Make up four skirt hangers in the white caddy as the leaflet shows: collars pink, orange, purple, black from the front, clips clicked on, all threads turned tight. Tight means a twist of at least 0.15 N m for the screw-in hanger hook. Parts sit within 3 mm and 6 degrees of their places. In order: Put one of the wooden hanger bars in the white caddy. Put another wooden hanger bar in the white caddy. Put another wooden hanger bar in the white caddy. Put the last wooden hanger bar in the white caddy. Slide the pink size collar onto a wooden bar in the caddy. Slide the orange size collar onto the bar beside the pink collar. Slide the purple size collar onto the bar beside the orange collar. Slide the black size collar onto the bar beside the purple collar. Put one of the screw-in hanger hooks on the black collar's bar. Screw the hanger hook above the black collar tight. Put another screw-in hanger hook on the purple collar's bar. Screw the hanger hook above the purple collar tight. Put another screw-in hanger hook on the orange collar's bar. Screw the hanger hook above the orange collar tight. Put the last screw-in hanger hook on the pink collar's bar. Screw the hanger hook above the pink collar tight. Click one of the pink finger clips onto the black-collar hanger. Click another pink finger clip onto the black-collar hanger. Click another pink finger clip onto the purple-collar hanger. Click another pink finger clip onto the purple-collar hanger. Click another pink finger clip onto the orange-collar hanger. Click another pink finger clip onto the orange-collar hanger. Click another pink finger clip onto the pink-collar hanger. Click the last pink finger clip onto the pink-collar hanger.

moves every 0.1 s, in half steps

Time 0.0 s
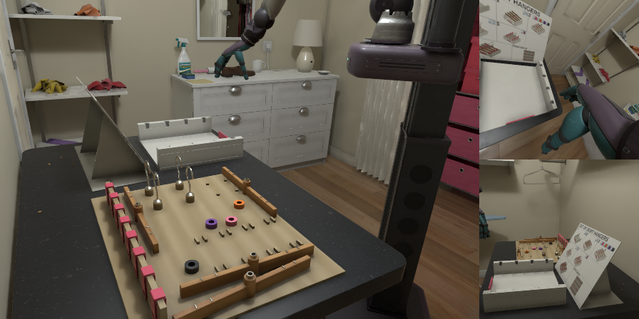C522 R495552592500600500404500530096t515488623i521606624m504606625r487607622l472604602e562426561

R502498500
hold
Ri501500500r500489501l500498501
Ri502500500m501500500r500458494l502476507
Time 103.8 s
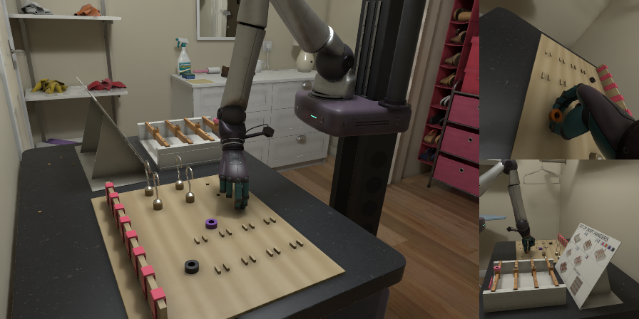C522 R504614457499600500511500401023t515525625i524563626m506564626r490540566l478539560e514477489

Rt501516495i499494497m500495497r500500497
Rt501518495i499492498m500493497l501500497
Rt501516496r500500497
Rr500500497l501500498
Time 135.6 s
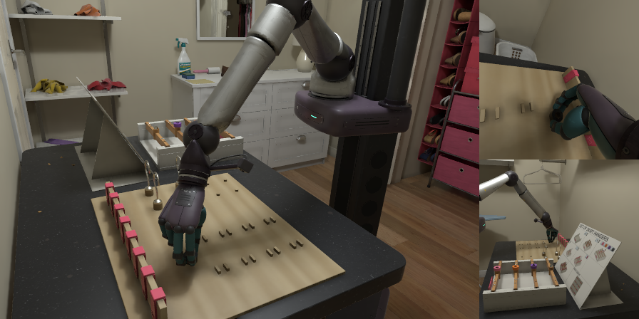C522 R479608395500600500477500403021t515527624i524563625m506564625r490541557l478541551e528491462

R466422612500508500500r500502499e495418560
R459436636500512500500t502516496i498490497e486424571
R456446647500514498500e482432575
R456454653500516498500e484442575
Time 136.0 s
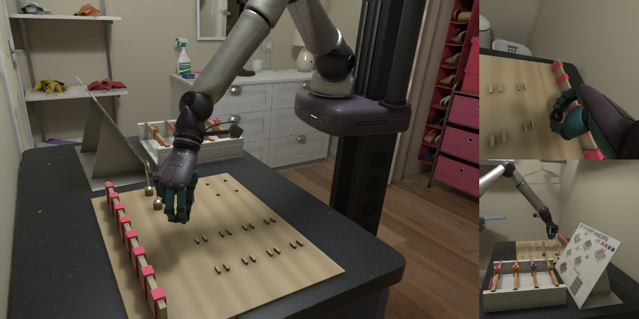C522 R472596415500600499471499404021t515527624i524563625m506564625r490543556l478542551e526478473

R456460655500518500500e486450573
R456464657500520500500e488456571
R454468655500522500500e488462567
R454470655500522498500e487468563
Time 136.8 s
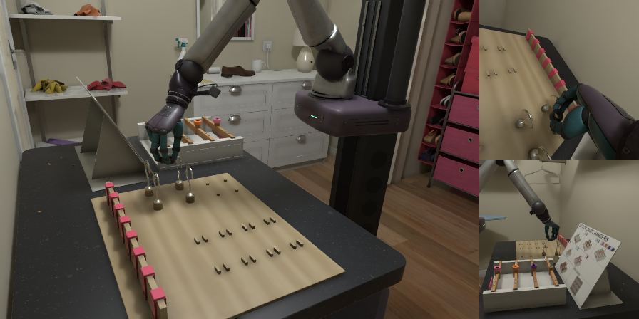C522 R456585467500600499448499414021t515527624i523563625m506564625r490543556l478542551e522465496

R452476659500524500500e483492551
R452476657500522500500
R454478657500522500500
R454480657500522500500
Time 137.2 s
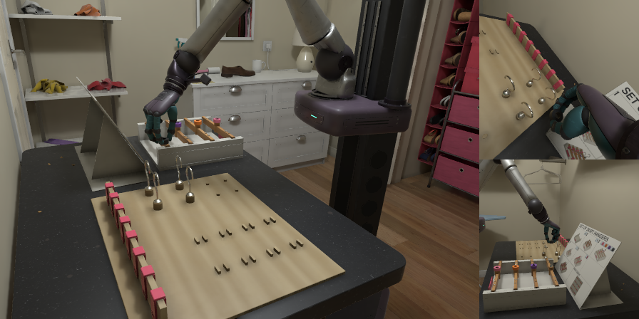C522 R447581493500600498437499422021t515527624i523563625m506564625r490543556l478542551e519464505

R454484659502522500500e471514550
R452486659502520500500e467522548
R452488659500520500500e463528550
R454492659500518500500e457534558
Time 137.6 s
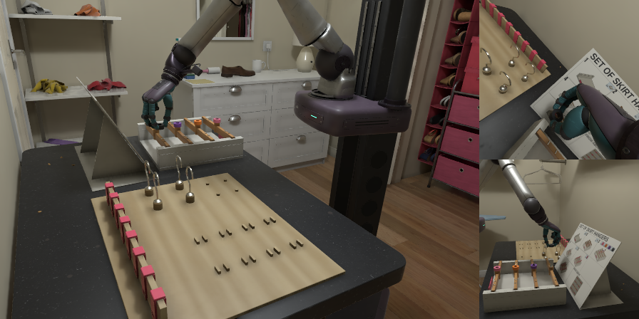C522 R439579520500600499428499430021t515527624i523563625m506564625r490543556l478542551e513467514

R454498657500516500500e453540565
R456510651500514500500e451550567
R459524638500510500500e451558567
R470536610500508500500e455560560
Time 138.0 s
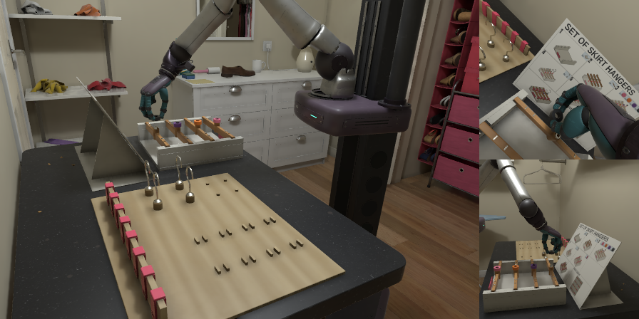C522 R431580545500600499423499437021t515527624i523563625m506564625r490543556l478542551e505475525

R482546573e464552546
R490542537e475538527
R497526514
R500510504
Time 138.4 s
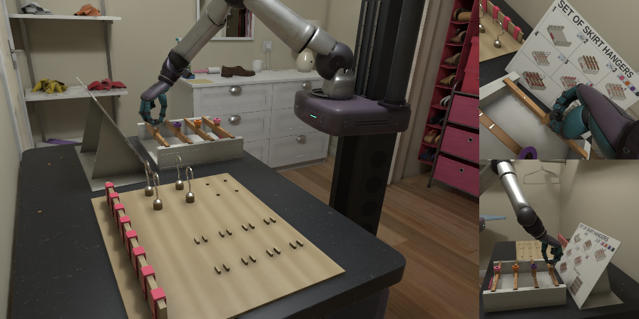C522 R428587555501600498421500438021t515527624i523563625m506564625r490543556l478542551e500482531

Rt501516496i499489497
hold
hold
hold
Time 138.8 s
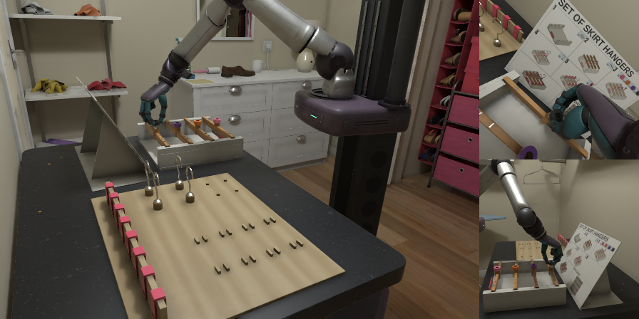C522 R428588555500600499421499438021t514527624i524562626m506564625r490543556l478542551e500482531

hold
R502498498
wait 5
R504502498496500500500
R504504498494500498500
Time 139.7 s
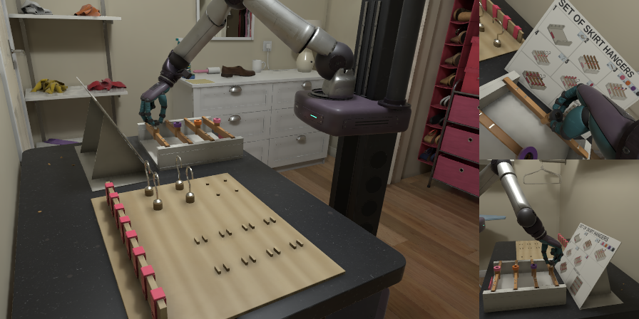C522 R428588554500600498421499438021t514527624i524562626m506564625r490543556l478542551e500482531

R504508498494500498500
R504510498
R504510498
R502508498
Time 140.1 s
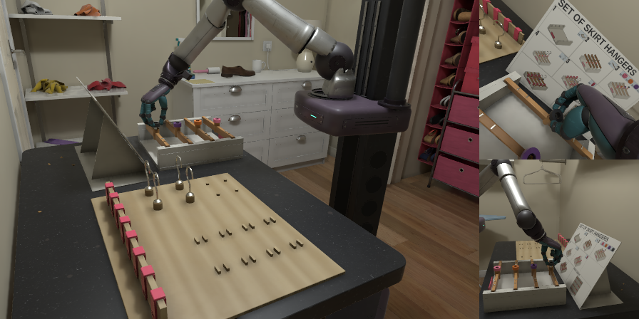C522 R428589554501600496421498438021t514527624i524562626m506564625r490543556l478542551e500483532

R502506500
R502506500
R502508500t503516495i498489496
R502508500
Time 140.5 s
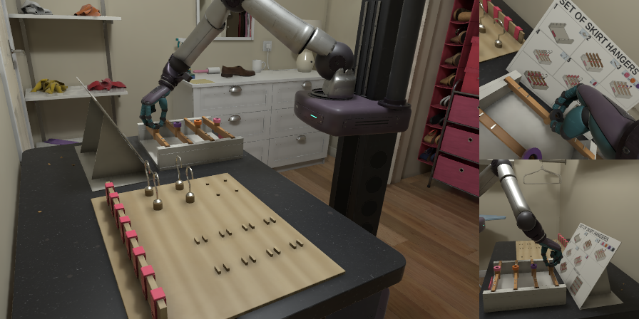C522 R428591554501600496421498438020t514527624i524562626m506564625r490543556l478542551e499484532

hold
hold
hold
Rt502512497i498492497m500496499
Rt501504499i499497499m500499499
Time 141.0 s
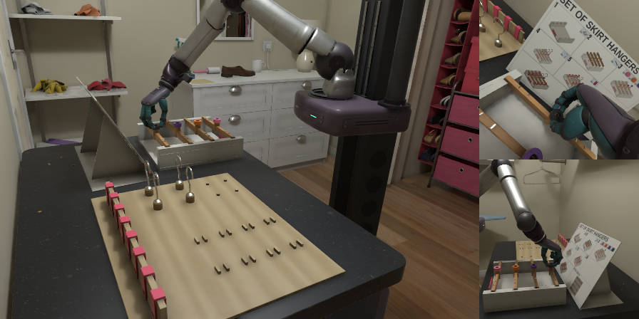C522 R428591554501600496421498438021t515527624i524562625m506564625r490543556l478542551e499484533

Rt500499500i500501500m500501500
Rt500497500i500503500m500503500
Rt500495500i500505500m500505500
Rt501491500i500513500m500511500r500498504l501498502
Rt501494500i500511500m500508500l501497504
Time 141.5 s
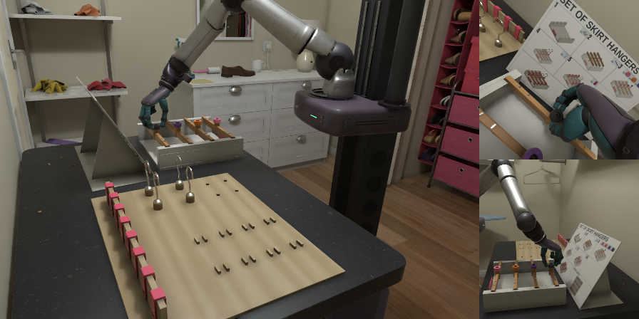C522 R428591554501600496421498438033t515521624i524568625m506570625r490542556l478542551e499484533

Rt500497500i499507500r500498507l500499504
Ri499501500m501501500l500499503
Rt500501500
R502494500r500500502l500500502
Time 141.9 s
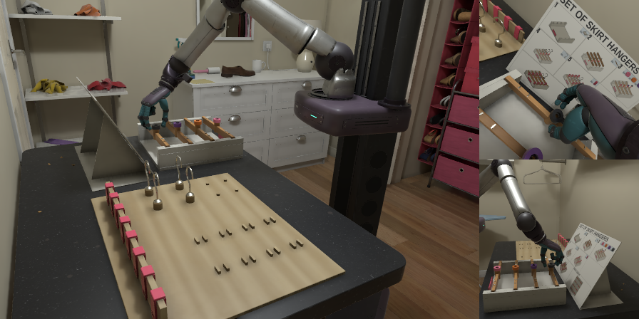C522 R428591554501600496421498438042t515518624i524575625m506575625r490540563l478539556e499484533

R502476500r500500502l500500502
R502454500
R502440500r500500502l501500502
R502440500
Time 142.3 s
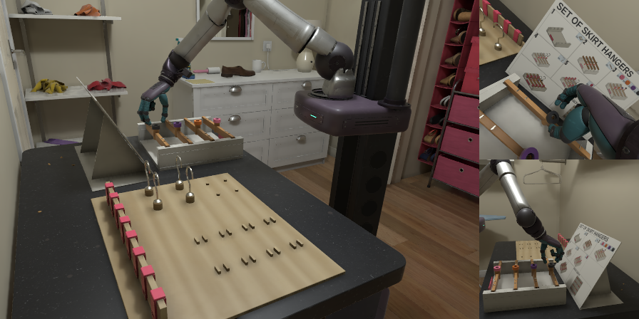C522 R429586554501600496421498438041t515519624i524575625m507575625r490540565l478539558e501481532

R502456500
Rl500500501
hold
hold
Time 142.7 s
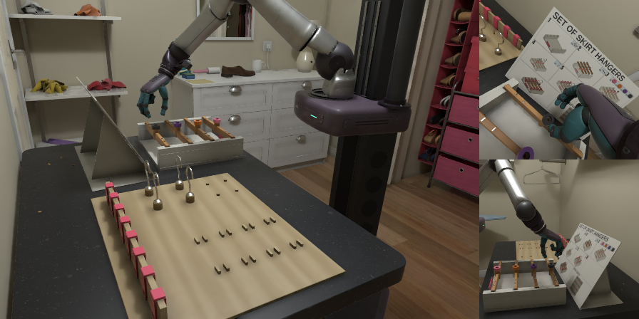C522 R429580554501600496421498438041t515519624i524575625m507575625r490540566l479539559e503478531

hold
Rt500499500i500502500m500499500
Rt500492502i499509502m499491496
Rt500482501i496520501m498476480
Rt500474500i495525499m499470459
Rt500477497i494521496m501480461
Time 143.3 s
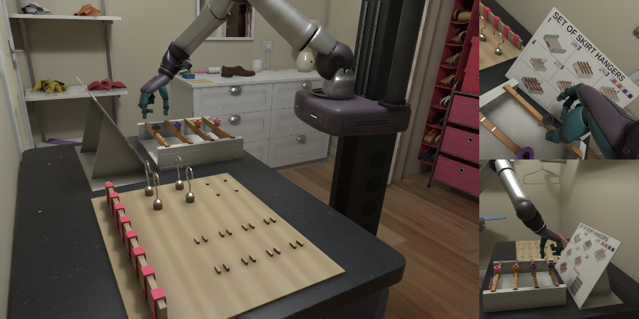C522 R429580554501600496421498438055t515502625i520594627m505550603r490540566l479539559e503478531

Ri495511497m501494475
Rm501498491
Rm500499494
Rm500500495
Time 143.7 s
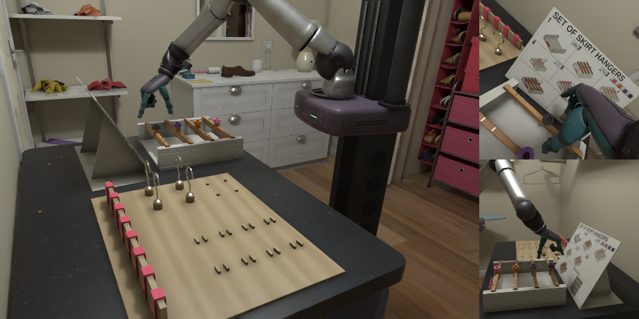C522 R429580554501600496421498438071t515488623i515605624m506543578r490540566l479539559e503478531

hold
hold
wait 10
R509486479t500518502i500489502e507488480
R520474455e520470463
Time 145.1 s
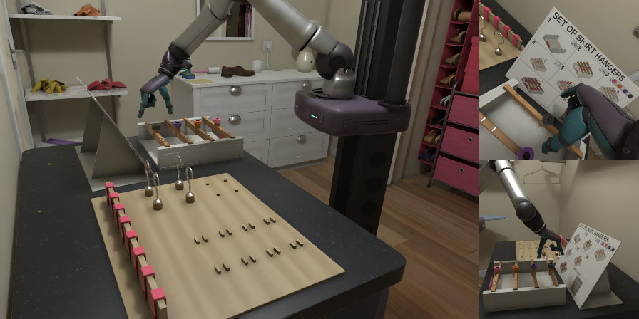C522 R429580554501600496421498438067t515491623i515603625m506544574r490540566l479539559e503478531

R537472412500504500500t500515501i500487501e539450442
R554480379502506500500t500511500i500490500e554438429
R564490354502510500500t500512500i500490500e564434420
R570498344504512500500t500513500i500490500e570438422
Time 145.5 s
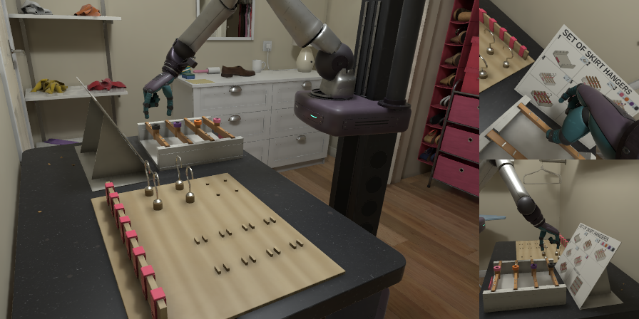C522 R436577536501600496419498441039t515511625i515587626m506544574r490540566l479539559e511468520

R572504344504514500500t500511500i500490500e572446426
R572508344504514500500t500509500i500490500e571454434
R570510344504512500500t500508500i500488500e567462438
R570512344504512500500t500502499i500494499e561470443
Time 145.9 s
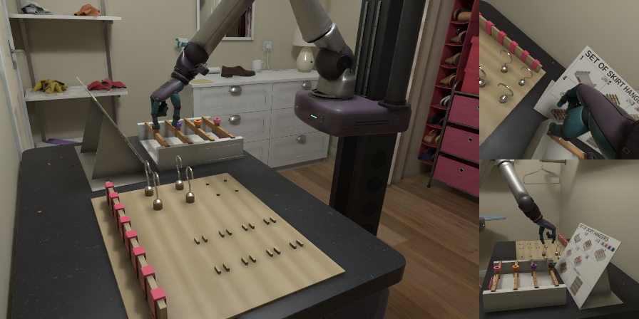C522 R448578509500600498415499448020t515524625i515574626m506544574r490540566l479539559e523460508

R566516354502510500500t502517495i502480495m500500498r500500498l500500498e551480447
R561520369502508500500t500505499i500493499m501500500r499500500l500499500
R547526401t502517495i502482495m500500498r500500498l500500499
R532530430t500498501i500501501m500500501r500500501l500500501
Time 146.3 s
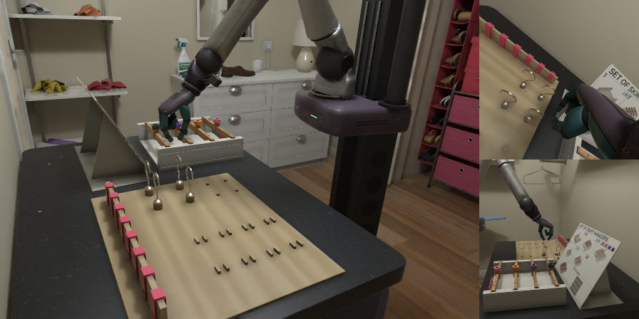C522 R458581486500600500412500452002t516534622i516559623m507544573r490540565l478539559e531457500

R518524465500502500500t499492502i498507502
R509512485i498512503m500500502
Rt499493502
hold
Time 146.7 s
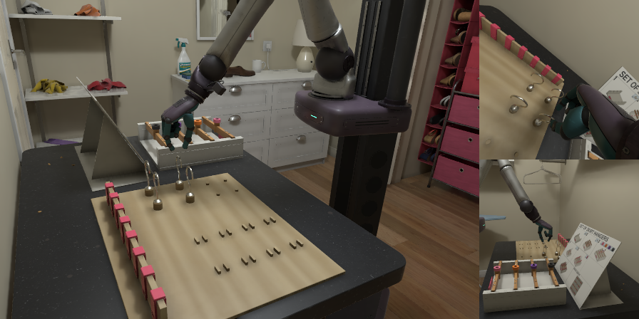C522 R460584482500600500412500453013t515527624i515566625m506544574r490540566l478539559e531459496

hold
hold
hold
hold
hold
R500500502
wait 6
R500512504
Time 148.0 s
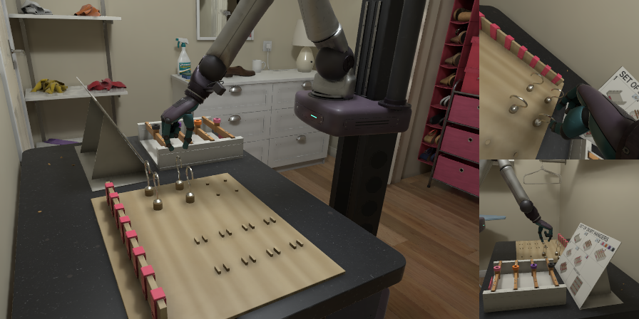C522 R460584482500600500412500453014t515526625i515567625m506544574r490540566l478539559e531459496

R500528504
R500540504
R502538502
R502526502500500502500
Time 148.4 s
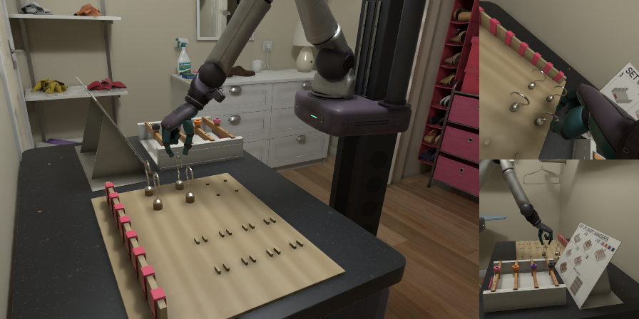C522 R460590482500600500412500453014t515526625i515567625m506544574r490540566l478539559e528463491

hold
hold
hold
hold
Rt500506500i500497501
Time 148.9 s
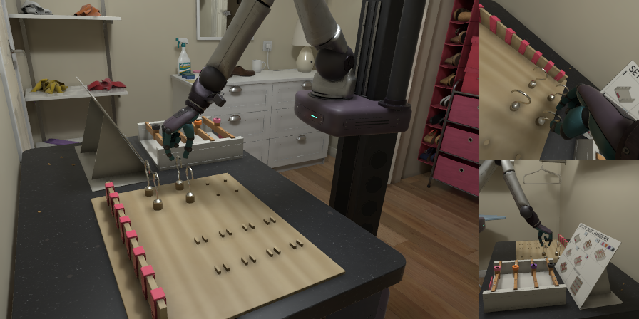C522 R460591482500600500412500453014t515526625i515567625m506544574r490540566l478539559e527464489

hold
Rt500506500i500495500
Rt500505500i500493500
Rt500505500i500493500
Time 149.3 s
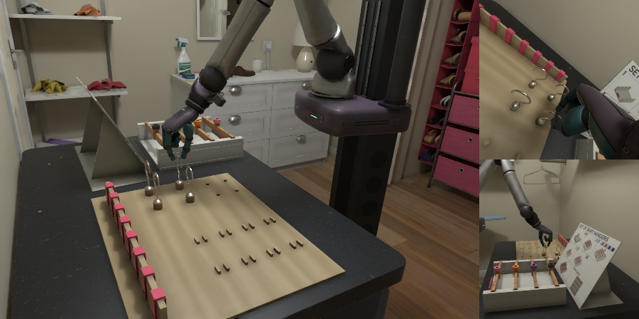C522 R460591482500600500412500453004t515533625i515562626m506544574r490540566l478539559e527464489

Rt500505500i501494500
Rt500505500i501493500
Rt500505500i501493500
Rt500505500
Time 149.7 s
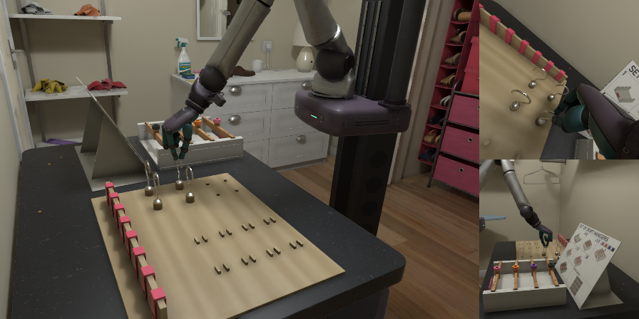C522 R460591482500600500412500453000t515538625i516555626m506544574r490540566l478539559e527464489

Rt501504498i501494498
Rt501509496i501491497m500500497r500500498l501500498
Rt501510496i502489496r500500497
Rm500500497l501501497
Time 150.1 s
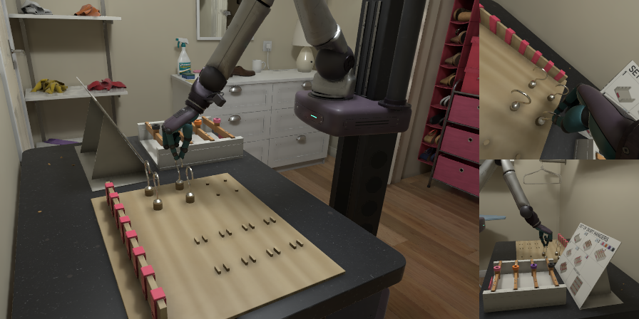C522 R460591482500600500412500453000t515539624i516553626m506544572r490540564l479539558e527464489

Rm500500497r500500497
Rt501510497m500500497r500498499l501500498
hold
Rr500498499
